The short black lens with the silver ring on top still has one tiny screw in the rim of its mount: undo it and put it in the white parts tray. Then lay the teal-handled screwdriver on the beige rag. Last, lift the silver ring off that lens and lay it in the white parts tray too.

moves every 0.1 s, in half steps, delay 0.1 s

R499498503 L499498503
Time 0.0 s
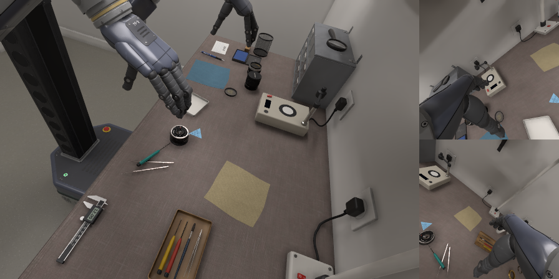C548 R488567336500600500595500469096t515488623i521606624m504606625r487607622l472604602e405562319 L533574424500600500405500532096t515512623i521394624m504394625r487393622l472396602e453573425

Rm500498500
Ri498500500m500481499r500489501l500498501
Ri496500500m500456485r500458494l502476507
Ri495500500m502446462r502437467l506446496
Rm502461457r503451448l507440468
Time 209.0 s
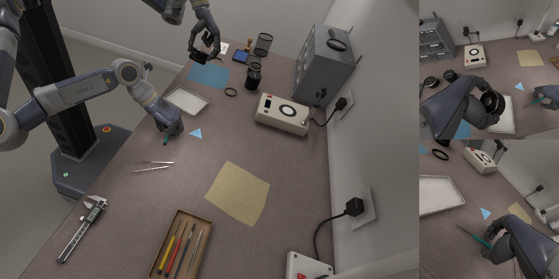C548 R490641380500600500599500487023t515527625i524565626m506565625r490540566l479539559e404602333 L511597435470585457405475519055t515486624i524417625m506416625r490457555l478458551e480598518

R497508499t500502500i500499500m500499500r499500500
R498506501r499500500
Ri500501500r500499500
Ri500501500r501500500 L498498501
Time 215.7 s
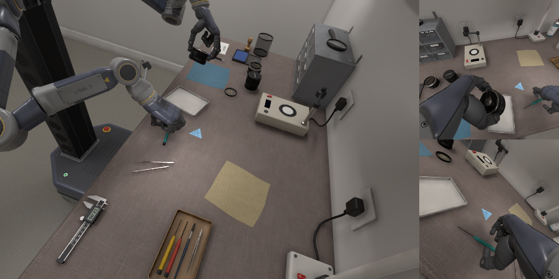C548 R490639381500600500599500489016t517525607i517569608m506544575r490540566l479539559e404601333 L511596435470585457405475519055t516486624i524417625m506416625r490457555l478458551e480598518

Rt499497500i500498500m500500499
Rt500501500i500499500m501500500
Rt501503500m500500501
hold
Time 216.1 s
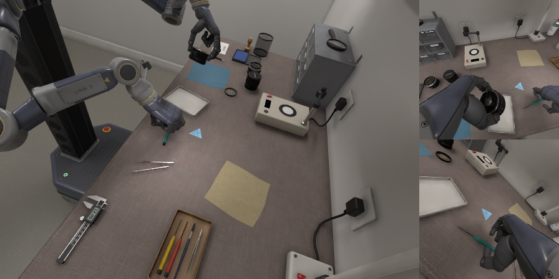C548 R490639381500600500599500489014t517526606i517567608m507544574r490540566l479539559e404601333 L511596435470585457405475519055t516486624i524417625m506416625r490457555l478458551e480598518

R497506499t500502499i500496499m500500499
R499522496500498500500t500501500i500499500m500500499
R500530496t500503499i500497499m500500498r500500499l500500499
R499526498t500500501i500502501m500500501r500500501l501500500
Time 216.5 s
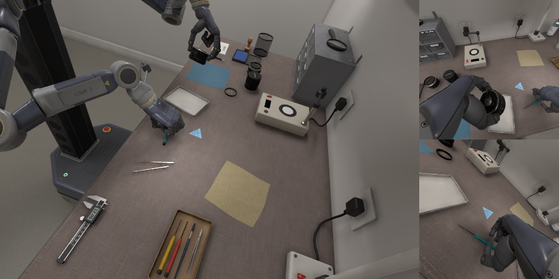C548 R490644381500600500599500489011t517528606i518564607m506544573r490541565l479539559e402602334 L511596435470585457405475519055t516486624i524417625m506416625r490457555l478458551e480598518

R498520501r500500501l500500501
R498514501l500500501
R498508501
R498504501
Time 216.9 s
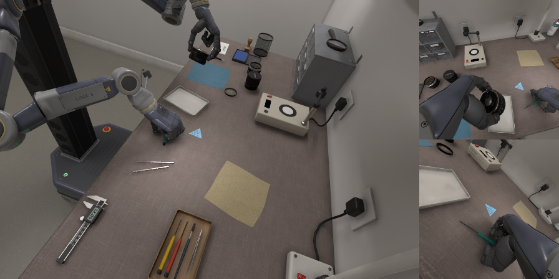C548 R490647381500600500599500490012t517528607i518566608m506544574r490540566l479539560e401604335 L511596435470585457405475519055t516486624i524417625m506416625r490457555l478458551e480598518

hold
hold
Rt500504500i500496500
Rt500505500i500495500
Ri500495500
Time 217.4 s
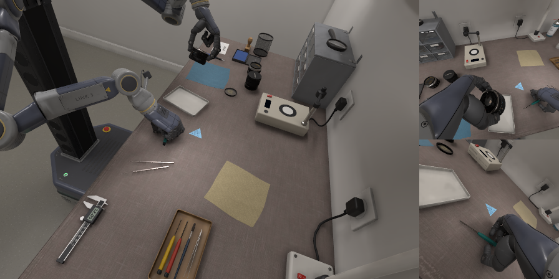C548 R490647381500600500599500489008t517530607i518563608m506544574r490540566l479539560e401604335 L511597435470585457405475519055t516486624i524417625m506416625r490457555l478458551e480598518

Ri501495500
Ri501495500 Lt503459488i499522497m499521496
Rt500502499i500495500
Rt500503499i500495500
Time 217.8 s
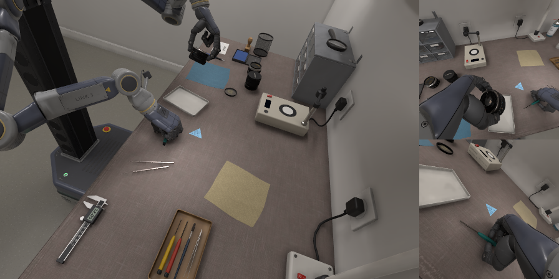C548 R490647381500600500599500489002t517533606i519557608m506544574r490540566l479539560e401604335 L511597435470585457405475519055t515486624i525417625m505416625r490457555l478458551e480598518

Rt500504500i500495500
Rt501499500i500499500
Rt501501499i501498499m500500499r500500499l500500499
Rt501503498i501497498m500500497r500500497l501500497
hold
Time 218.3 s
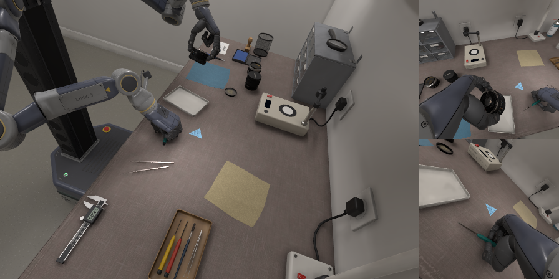C548 R490647381500600500599500489000t518535606i519555608m506544573r490540565l479539559e401604335 L511597435470585457405475519055t515486624i525417625m505416625r490457555l478458551e480598518

Rt500504499i500496499m500500497r500500497l501500497
Rm500500497r500500497
Rm500500497l500501498
Ri501496498m500500497r499501498
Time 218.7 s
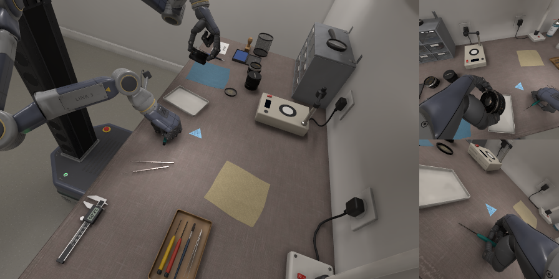C548 R490647381500600500599500489000t517535606i519555608m507544569r491540561l479539556e401604335 L511596435470585457405475519055t515486624i525417625m505416625r490457555l478458551e480598518

hold
hold
R498496501
R498490501
R498486501500500500500
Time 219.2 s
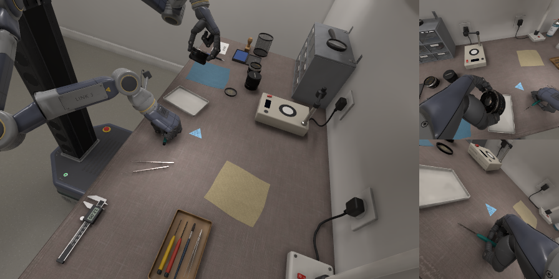C548 R490647381500600500599500489000t517535606i519554608m507544567r490541560l479540555e401604335 L511597435470585457405475519055t515486624i525417625m505416625r490457555l478458551e480598518

R498484501t501505498i501495498r500501499l500501499e510488492
R498482501t501506497i501495497m500501498r500501498l500501498
R500480500
R500480500t501507497i501493496m500500497r500501497l500501498
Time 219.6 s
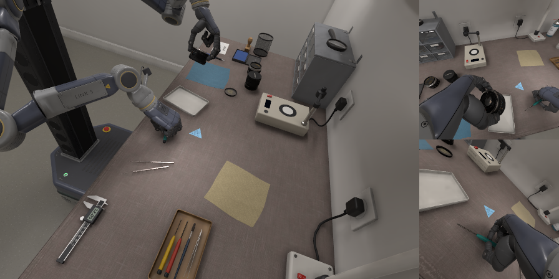C548 R490643381500600500599500489000t518536606i519554608m507544566r490542559l478541553e403602333 L511597435470585457405475519055t515486624i525417625m505416625r490457555l478458551e480598518

R498482501
R496488501 Lt504459487i497522496m501522495
Rm500501499r500501499l500500499
hold
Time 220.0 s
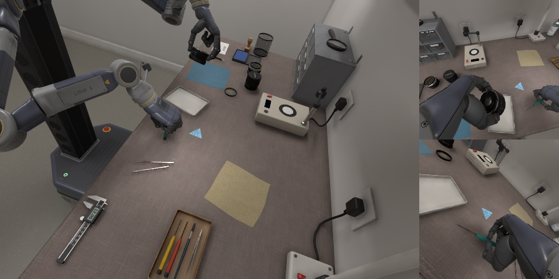C548 R490640381500600500599500489000t518536606i520554608m507544564r490543557l478542552e404601333 L511596435470585457405475519055t515486624i525417625m506416625r490457555l478458551e480598518

hold
R504498522506510498500
R512498545512518497500
R512496556514522497500
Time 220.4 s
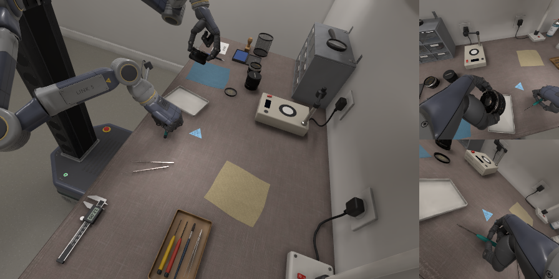C548 R491640386501600505598500483000t518536606i520554608m507545563r490543556l478542551e406604336 L511596434470585457405475519055t515486624i524417625m506416625r490457555l478458551e480598518

R512496558514522497500e538524535
R513496559513522495500e540520536
R512498558513524495500e537522539
R511500554514522497500e533520539
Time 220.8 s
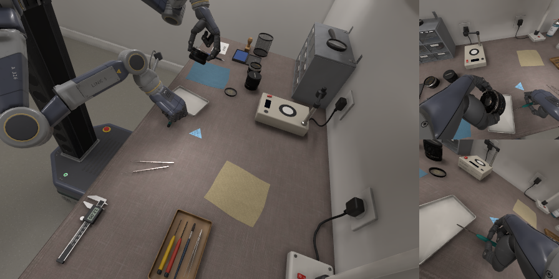C548 R494640399506599514594500466000t518536606i520554608m507545563r490543556l478542551e414609344 L511597435470585457405475519055t515486624i524417625m506416625r490457555l478458551e480598518

R509502548512518497500
R505508535507514497500
R503514523506508498500
R503516512504504499500
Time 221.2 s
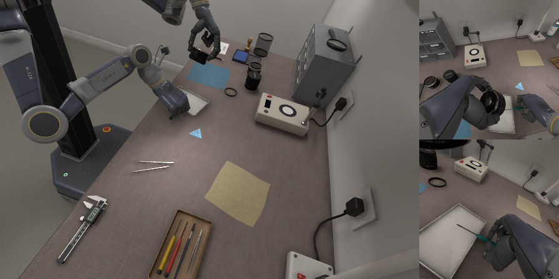C548 R496642407509597520590501456000t518536606i520554608m507545563r490543556l478542551e418613350 L511597435470585457405475519055t515486624i524417625m506416625r490457555l478458551e480598518

R500516506
R499512503500502500500
R498508501
R498504501
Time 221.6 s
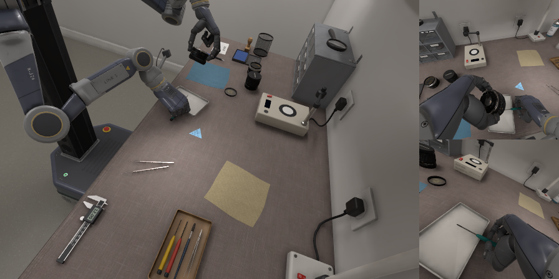C548 R497644408509597521589501454000t518536606i520554608m507545563r490543556l478542551e418614352 L511597435470585457405475519055t515486624i524417625m506416625r490457555l478458551e480598518

hold
hold
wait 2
Lt505458487i497522496
R498500501t501504498i501495497
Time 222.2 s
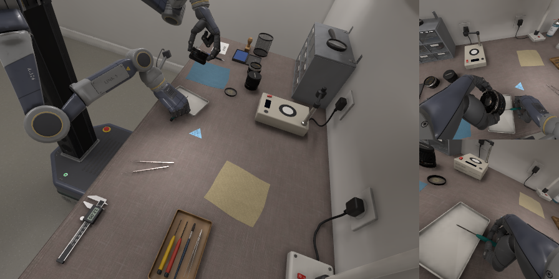C548 R497645408509597521589501454000t518536606i520554608m507545563r490543556l478542551e417614352 L511597435470585457405475519055t515486624i524417625m506416625r490457555l478458551e480598518

Rt500502499i500498499
Rt500499500i500501500
Rt500498500i500502500
Rt500496501i500504500
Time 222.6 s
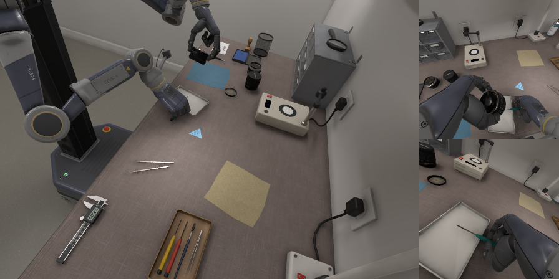C548 R497645408509597521589501454001t518535606i520555608m507545563r490543556l478542551e417614352 L511597435470585457405475519055t516486624i524417625m506416625r490457555l478458551e480598518

Rt500495501i499505500
Rt500496501i499507500m500499505r500498504l501498502
Rt500499500i499505500m500500506r500499504l500499503
Rt500500499m500500506r500499504l501498505
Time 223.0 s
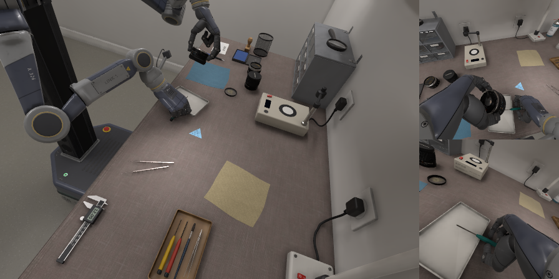C548 R497645408509597521589501454008t517530607i519563608m507544567r490542559l478540553e417614352 L511597435470585457405475519055t516486624i524417625m506416625r490457555l478458551e480598518

Ri499501499m500500505r500500504l500500504
R497498499m500499505l500500502
R497492497i499500500l500500502
R497482497r500500502
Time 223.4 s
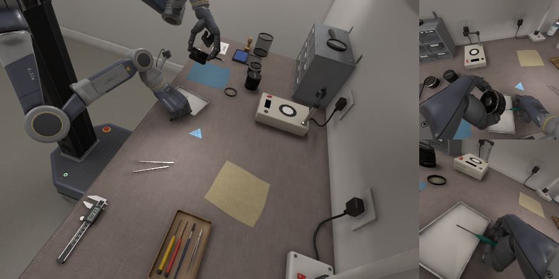C548 R497644408509597521589501454008t518530606i518563608m507544573r490542563l478540557e417614352 L511597435470585457405475519055t516486624i524417625m506416625r490457555l478458551e480598518

R493472494499498498500l501500502
R491464493499494498500r500499501e507484484 Lt503458487
R491460488497494499500r500499501
R491462488498494501500l500499501
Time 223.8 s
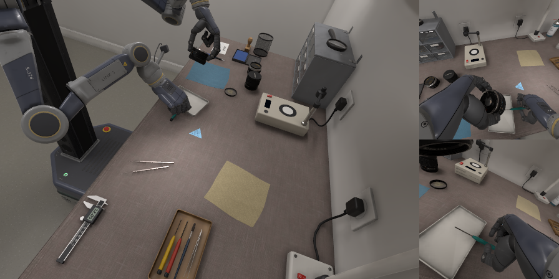C548 R495637406510597520590500457008t518530606i518564608m507544574r490541565l479540559e418611349 L511597435470585457405475519055t516486624i524417625m506416625r490457555l478458551e480598518

R493476492r500499501
hold
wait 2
Rt500499501i500501502m500500501
Rt501493509i499510510m499501510
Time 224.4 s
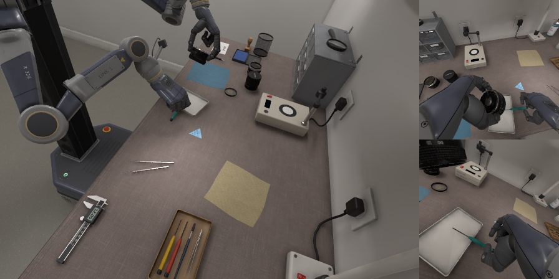C548 R495634405509598520591501458008t518530606i518564609m507543574r490540566l478539560e419610348 L511597435470585457405475519055t516486624i524417625m506416625r490457555l478458551e480598518

Rt501481517i501524517m498514535 Lt502458487
Rt500469516i504535513m499544547
Rt497468507i504527504m501557536
Rt498478500i505512499m502544514
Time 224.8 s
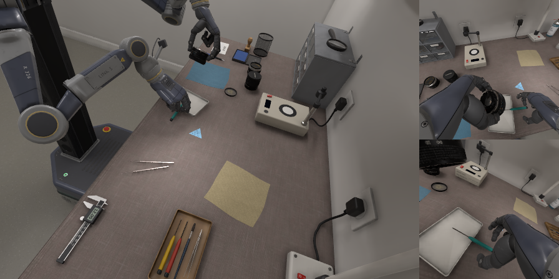C548 R495634405509598520591501458077t517499625i520600626m505583624r490540566l478539560e419610348 L511597435470585457405475519055t515486624i524417625m506416625r490457555l478458551e480598518

Rt498489498i504506498m501523501
hold
hold
Ri500501500
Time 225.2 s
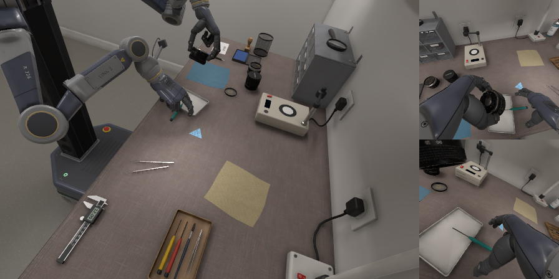C548 R495634405509598520591501458096t515488623i524606624m506606625r490540566l478539560e419610348 L511597435470585457405475519055t515486624i524417625m506416625r490457555l478458551e480598518

hold
hold
hold
hold
hold
hold
hold
hold
hold
Lt504459487m500522494
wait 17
Lt505459488
hold
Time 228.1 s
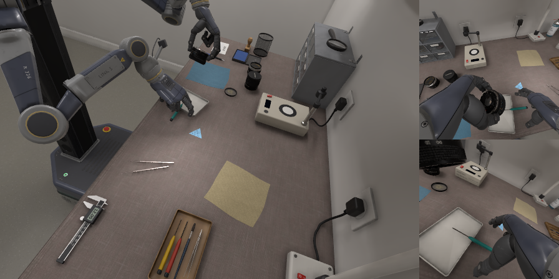C548 R495634405509598520591501458096t515488623i524606624m506606625r490540566l478539560e419610348 L511597435470585457405475519055t515486624i524417625m506416625r490457555l478458551e480598518

hold
hold
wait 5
Lt502458487
hold
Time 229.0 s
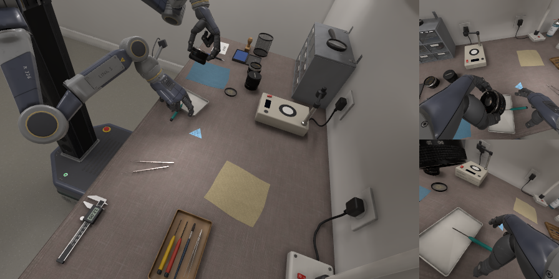C548 R495634405509598520591501458096t515488623i524606624m506606625r490540566l478539560e419610348 L511597435470585457405475519055t516486624i524417625m506416625r490457555l478458551e480598518

hold
hold
hold
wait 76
R500506504496498500500t500511501i500490501m500493500
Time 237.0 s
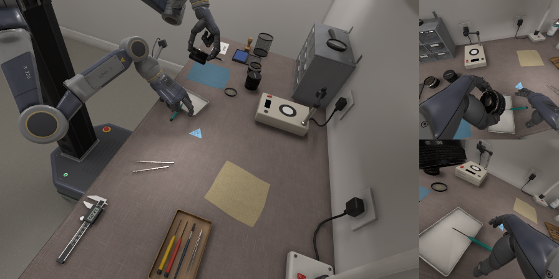C548 R495634405509598520591501458096t515488623i524606624m506606625r490540566l478539560e419610348 L511597435470585457405475519055t515486624i524417625m506416625r490457555l478458551e480598518

R502510506493496503500t500517501i500484501m500487500
R501506504494496502500t500515501i500486501m500487501
Rt499513500i500488500m500487500
R498502501t499514500i500488500m500488500
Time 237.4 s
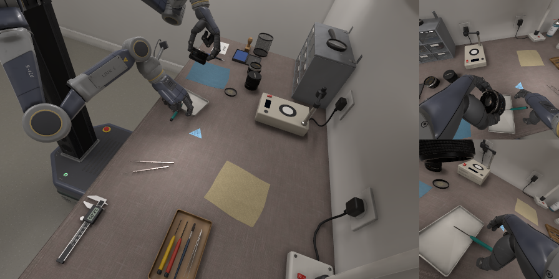C548 R495636406507598517592500461068t515506624i524588626m506590626r490540566l478539560e421610348 L511597435470585457405475519055t515486624i524417625m506416625r490457555l478458551e480598518

R498504501t500513500i500489500m500488500
R498506501t500511500i500488500m500488500
R498506501t500509500i500488500m500488500
R499508503t500509500i500489500m500488500
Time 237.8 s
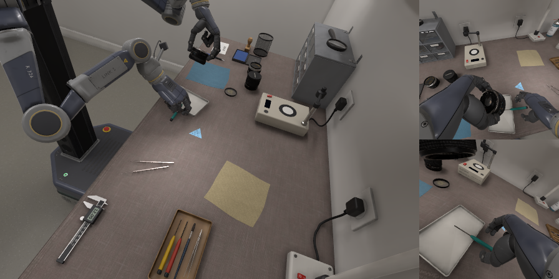C548 R495637406507598517592500461037t515521624i524572626m506574625r490540566l478539560e420610349 L511597435470585457405475519055t515486624i524417625m506416625r490457555l478458551e480598518

R499510503t500504500i500494500m500495500
R499512503t500503500i500497500m500495500
R498512501t501500500m500499500
R498510501t501505499i500496499m500496499r500500499l501501499
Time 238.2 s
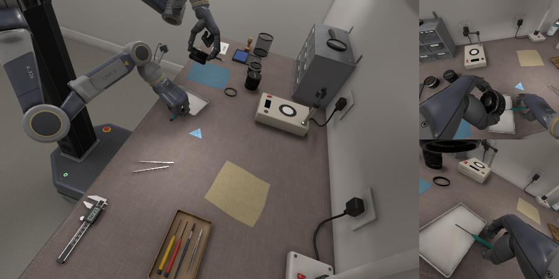C548 R495640407507598517592500461025t515526624i524566626m506567625r490540566l478539560e419611349 L511597435470585457405475519055t515486624i524417625m506416625r490457555l478458551e480598518

R499510503t500501500i500499500m500499500r499500500l501500500
R499508503t500505499i500498499m500497499r500500499l500500499
R498506501t499500500i500502500m500500501r500500501l500500501
R498504501
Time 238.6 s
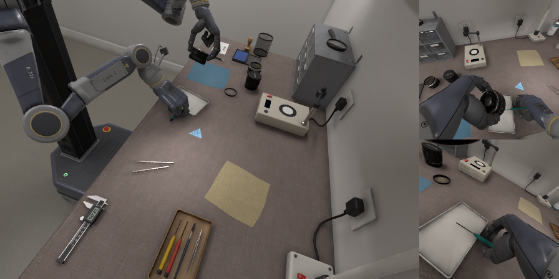C548 R496642407507598517592500461019t515530624i524564625m506565625r490540565l479539559e418612350 L511597435470585457405475519055t515486624i524417625m506416625r490457555l478458551e480598518

R498502501t500498501
Rm500501500
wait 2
Rt500506499i500496500m500496500l500500499
Rt500506500
Rt500505500i500496500m500496500
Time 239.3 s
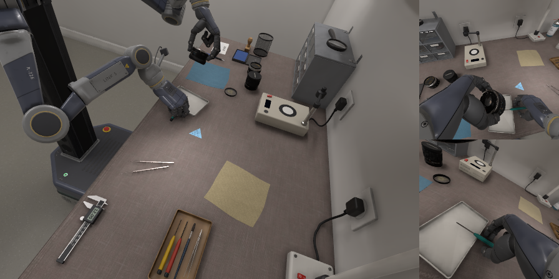C548 R496642407507598517592500461017t515531624i524563625m506563625r490540566l478539560e418612350 L511597435470585457405475519055t515486624i524417625m506416625r490457555l478458551e480598518

Rt500504500i500496500m500496500
Rt500505500i500496501m500496501
Ri500496500m500496500
Ri500494500m500496500
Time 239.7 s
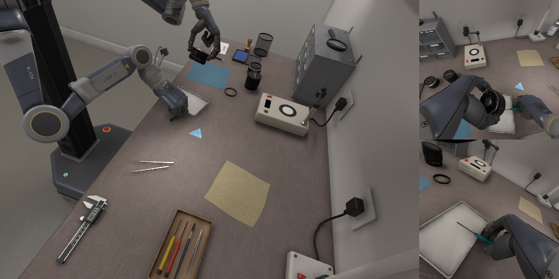C548 R496642407507598517592500461008t515536625i524559626m506559625r490540566l478539559e419612350 L511597435470585457405475519055t515486624i524417625m506416625r490457555l478458551e480598518

Rt500503499i499497499m500499499
Rt501511496i499496498m500497498r500500498l501500499
Rt502517493i498494497m500494497r500500497l501500497
Rt502518493i498492497m500493497r500500497
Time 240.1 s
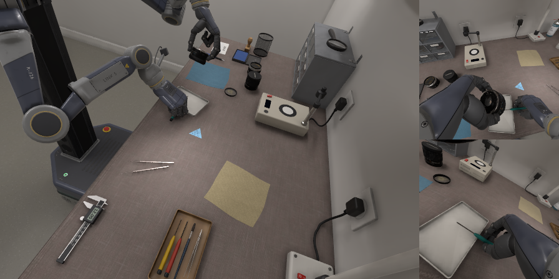C548 R496642407507598517592500461004t515538624i524557625m506558624r490540565l479539559e418612350 L511597435470585457405475519055t515486624i524417625m506416625r490457555l478458551e480598518

Rt501515494m499492497r500500497l501500497
Rt501508497m499497499r500500497
Rt499494503i501500501m500501502r500500503l500500503
Rt500496503i501498501m501499502
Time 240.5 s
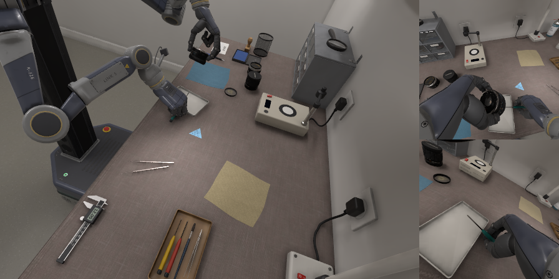C548 R496642407507598517592500461000t515546621i523554625m505553623r490540562l479539555e418612350 L511597435470585457405475519055t515486624i524417625m506416625r490457555l478458551e480598518

R497500499i501497501
Ri500498500m500501501
Rt500507498i499496498m500498499r500500499
Rt501514495i498494497m499495498r500500497l500500497
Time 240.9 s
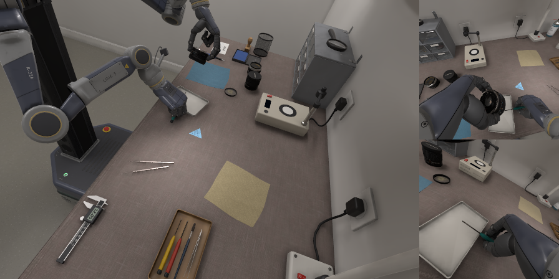C548 R496642407507598517592500461000t515541624i524552626m506552625r490540566l479539559e418612350 L511596435470585457405475519055t515486624i524417625m506416625r490457555l478458551e480598518

R499500503t502516493i498492496m499493496
R500500504m499494497r500500497l501500497e508494499
R500500504t501506498i499496499m500497499r500500499l501500500
R499498503t500499501i500500501m501501501r500500502l500500502
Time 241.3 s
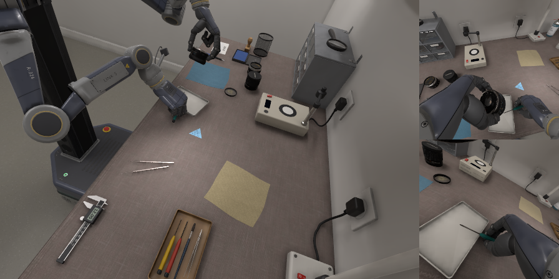C548 R496642408507598517592500461000t515545623i524551625m505551624r490540562l479539556e419612350 L511596435470585457405475519055t515486624i524417625m506416625r490457555l478458551e480598518

Rt500497501i500502500m501502501r500500502l500500502
Rt500497500i500503499m500504500
Rt500496500i500505500m500505500
Rt500493500i500507500m500508500r500500501l500500501
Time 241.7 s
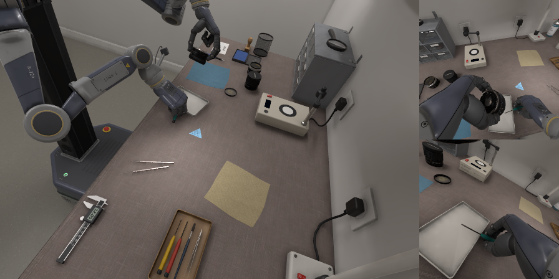C548 R496642408507598517592500461000t515541624i524554625m506554624r490540564l479539558e419612350 L511597435470585457405475519055t515486624i524417625m506416625r490457555l478458551e480598518

Rt500493500m500507501
Rm500506501r500500501l500500501
Rm500504501
Rm500504501r500500501
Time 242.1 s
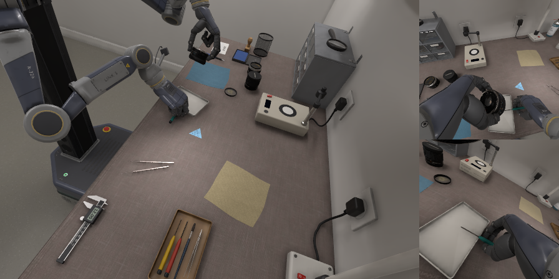C548 R496642408507598517592500461012t515534624i524560625m506561624r490540565l479539559e419612350 L511596435470585457405475519055t515486624i524417625m506416625r490457555l478458551e480598518

Rt500495500i500505500m500508501l500500501
Rm500508501
Rm500508501
hold
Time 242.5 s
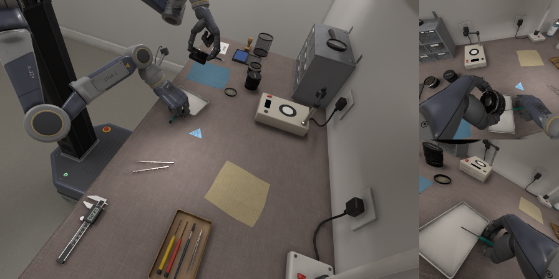C548 R496642408507598517592500461022t515529624i524565625m506568625r490540566l478539560e419611350 L511596435470585457405475519055t515486624i524417625m506416625r490457555l478458551e480598518

R497496499m501503501
R497490499
R497482497m500498501
R496474495m500496500
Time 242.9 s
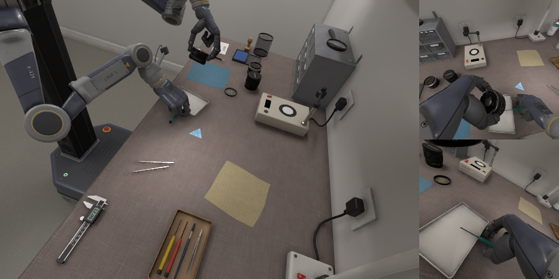C548 R496640407507598517592500461023t515529624i524565625m507570626r490540566l478539560e420611349 L511597435470585457405475519055t515486624i524417625m506416625r490457555l478458551e480598518

R496470495m500495499
R497470497m500497499
R497478497
hold
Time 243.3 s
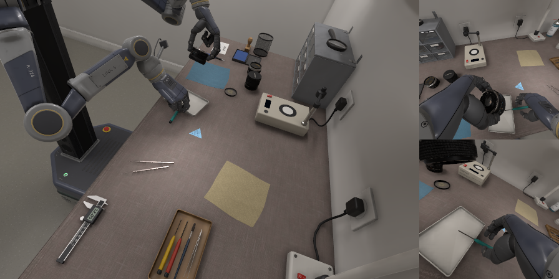C548 R495635407507598517592500461021t515529624i524565625m507566625r490540566l478539560e421610349 L511596435470585457405475519055t515486624i524417625m506416625r490457555l478458551e480598518

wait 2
R498498501t500498501i500502501m500499500
Rt500490502i499512503m499493496
Rt500476502i497526502m498479476
Rt500467499i494532499m499479459
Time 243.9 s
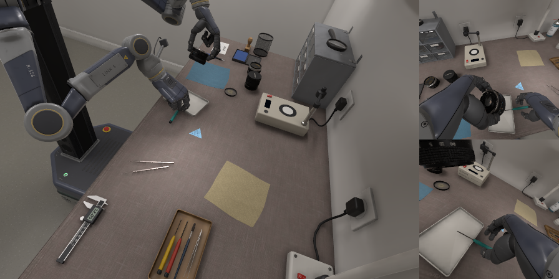C548 R495634406507598517592500461034t515518626i523579628m506554616r490540566l478539560e422609349 L511597435470585457405475519055t515486624i524417625m506416625r490457555l478458551e480598518

Rt501470497i495527496m500489463
Ri494514496m501500477
Rt500492498m501501490
Rm501500495
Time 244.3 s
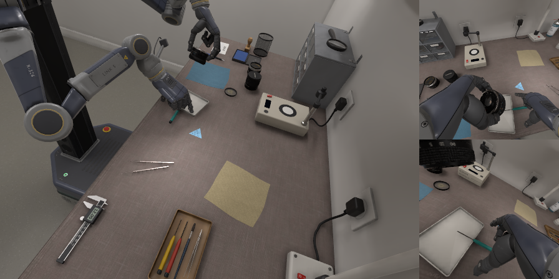C548 R495634406507598517592500461071t515488623i515605624m506544577r490540566l478539560e422609349 L511597435470585457405475519055t515486624i524417625m506416625r490457555l478458551e480598518

hold
Rm500500499
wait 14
Rt500504501i500491502
Rt500512502i500483499
Rt500512501i500484496
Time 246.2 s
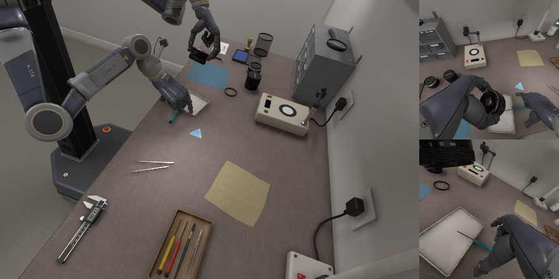C548 R495634406507598517592500461061t515493624i515595625m506544574r490540566l478539560e422609349 L511597435470585457405475519055t515486624i524417625m506416625r490457555l478458551e480598518

Rt500511499i500487488
Rt500510494i501488485
Rt500511487i502490489
Rt501511484i502490494
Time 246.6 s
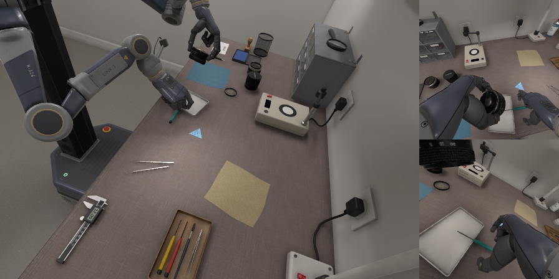C548 R495634406507598517592500461036t516509618i516576609m506544574r490540566l478539560e422609349 L511597435470585457405475519055t515486624i524417625m506416625r490457555l478458551e480598518

Rt501511488i501491499
Rt501512494i500495500
Rt500510498i500496500
Rt500502499i500499499
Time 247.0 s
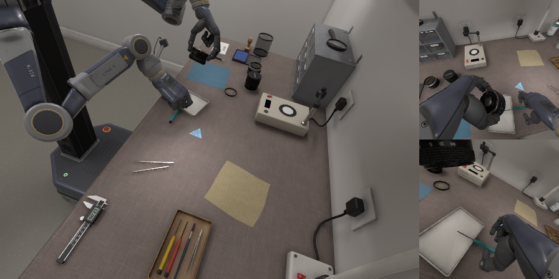C548 R495634406507598517592500461018t517523607i517568608m506544574r490540566l478539560e422609349 L511597435470585457405475519055t515486624i524417625m506416625r490457555l478458551e480598518

Rt500499499i501496498m500500498r500501499l501500499
Rt500501500i500499500m500500499r500501500l501500500
Rt500503501i500499501m500500501
Rt501504500m500500501r500500501
